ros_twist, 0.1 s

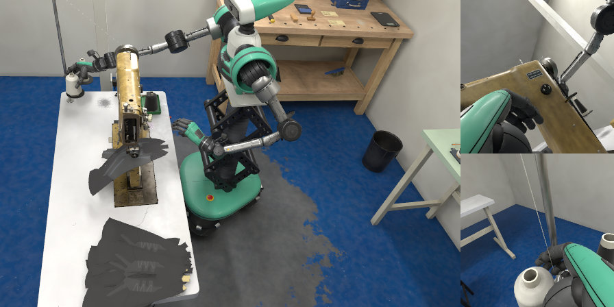R 797 -104 188, 62 39 -67, 53 -85 -1, 81, tips 15 -1 125, 22 95 126, 4 95 125, -12 95 121, -27 93 108. L 327 226 167, 66 -59 -46, -34 30 -89, 35, tips 15 -22 124, 21 -72 125, 4 -72 125, -12 -73 122, -28 -75 109. Base. Camera 574 1515 1367, -27 -66 -71, -96 21 16

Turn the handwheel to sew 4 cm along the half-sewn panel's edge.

right_twist: {linear: {x: -0.015, y: -0.011, z: 0.133}, angular: {x: 0.00, y: 0.00, z: 0.00}}
right_gripper: {position: 0.081}
right_thumb: {thumb_x: 0.000, thumb_y: 0.000, thumb_z: 0.000}
right_index: {index_x: 0.000, index_y: 0.000, index_z: 0.000}
right_middle: {middle_x: 0.000, middle_y: 0.000, middle_z: 0.000}
right_ring: {ring_x: 0.000, ring_y: 0.000, ring_z: 0.000}
right_little: {little_x: 0.000, little_y: 0.000, little_z: 0.000}
left_twist: {linear: {x: 0.000, y: 0.000, z: 0.000}, angular: {x: 0.00, y: 0.00, z: 0.00}}
left_gripper: {position: 0.035}
left_thumb: {thumb_x: 0.000, thumb_y: 0.000, thumb_z: 0.000}
left_index: {index_x: 0.000, index_y: 0.000, index_z: 0.000}
left_middle: {middle_x: 0.000, middle_y: 0.000, middle_z: 0.000}
left_ring: {ring_x: 0.000, ring_y: 0.000, ring_z: 0.000}
left_little: {little_x: 0.000, little_y: 0.000, little_z: 0.000}
cmd_vel: {linear: {x: 0.000, y: 0.000}, angular: {z: 0.00}}
